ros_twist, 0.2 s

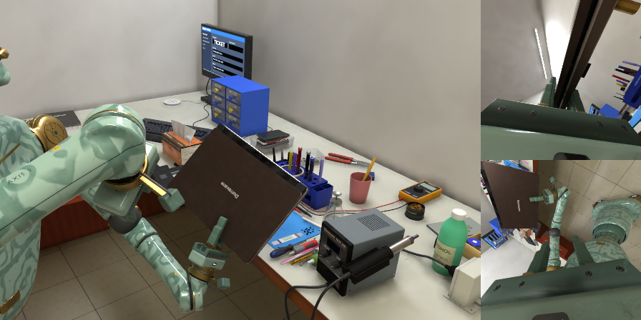R 512 -23 389, -22 58 -78, -13 -81 -57, 45. L 552 344 123, 28 55 79, 25 75 -62, 20. Camera 838 -582 766, -24 87 -43, 96 27 2

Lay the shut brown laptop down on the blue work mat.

right_twist: {linear: {x: 0.000, y: 0.000, z: 0.000}, angular: {x: 0.00, y: 0.00, z: 0.00}}
right_gripper: {position: 0.045}
left_twist: {linear: {x: -0.008, y: 0.120, z: -0.026}, angular: {x: -0.66, y: 0.26, z: -0.23}}
left_gripper: {position: 0.000}
